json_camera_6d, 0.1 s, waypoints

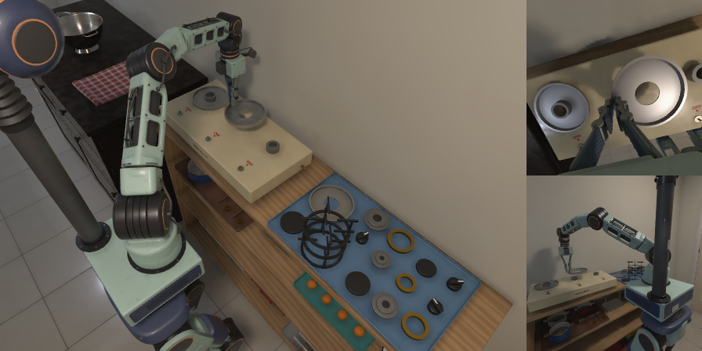R -112 -281 1316, -1 66 75, 65 57 -50, 7. Base. Camera 980, 1 -65 -76
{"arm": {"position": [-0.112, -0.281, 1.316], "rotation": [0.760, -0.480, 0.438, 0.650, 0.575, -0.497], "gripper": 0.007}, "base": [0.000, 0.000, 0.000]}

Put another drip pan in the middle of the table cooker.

{"arm": {"position": [-0.134, -0.286, 1.345], "rotation": [0.761, -0.483, 0.432, 0.648, 0.578, -0.496], "gripper": 0.000}, "base": [0.000, 0.001, 0.001]}
